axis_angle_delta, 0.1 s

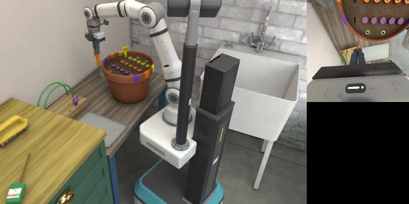R 586 93 344, 0 1 -100, -99 -10 0, 3. Base. Camera -576 920 1046, 52 -60 -61, -75 -67 1

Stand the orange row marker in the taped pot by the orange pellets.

position: 0.5 -5.7 1.6; rotation: -0.10 -0.08 -0.99 2.5; gripper: 0.0
base: 0.0 0.0 0.0
